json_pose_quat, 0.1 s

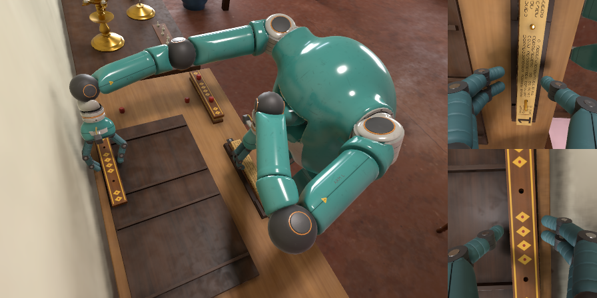R 695 -107 48, 2 39 -92, 100 1 2, 51, tips 0 -34 145, 12 33 147, -12 34 147. L 294 60 83, 2 0 -100, -100 2 -2, 48, tips 0 34 145, 12 -32 146, -12 -32 146. Base. Camera 644 445 793, -33 -51 -80, -91 41 11
{"right": {"position": [0.695, -0.107, 0.048], "rotation": [0.134, -0.688, -0.698, -0.150], "gripper": 0.051, "thumb": [0.000, -0.034, 0.145], "index": [0.012, 0.033, 0.147], "middle": [-0.012, 0.034, 0.147]}, "left": {"position": [0.294, 0.060, 0.083], "rotation": [0.009, -0.700, 0.714, -0.006], "gripper": 0.048, "thumb": [0.000, 0.034, 0.145], "index": [0.012, -0.032, 0.146], "middle": [-0.012, -0.032, 0.146]}, "base": [0.000, 0.000, 0.000]}

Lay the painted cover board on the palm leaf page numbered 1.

{"right": {"position": [0.696, -0.108, 0.034], "rotation": [0.131, -0.688, -0.698, -0.147], "thumb": [0.000, -0.035, 0.145], "index": [0.012, 0.034, 0.147]}, "left": {"position": [0.324, 0.082, 0.105], "rotation": [0.010, -0.703, 0.710, -0.031], "gripper": 0.059, "thumb": [0.000, 0.039, 0.145], "index": [0.012, -0.037, 0.146], "middle": [-0.012, -0.038, 0.146]}}
